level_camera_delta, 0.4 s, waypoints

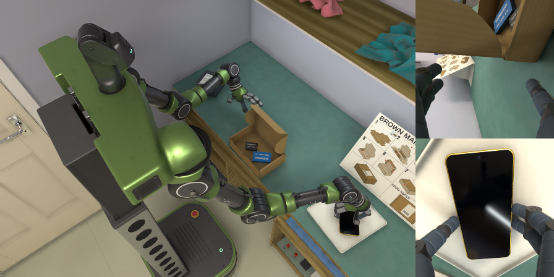R 443 1341 505, -1 100 1, -98 -1 18, 70, tips 0 -43 145, 12 44 147, -12 44 147. L 97 1253 1011, 57 33 -75, -27 94 21, 116, tips 0 67 146, 12 -66 146, -12 -66 146. Base. Camera 2121, -9 82 57, 99 11 0

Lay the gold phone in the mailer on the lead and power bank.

R467469513500494498485t500516498i500485499m500486499 L501500500500500500499i500500500m500500500 B500500500
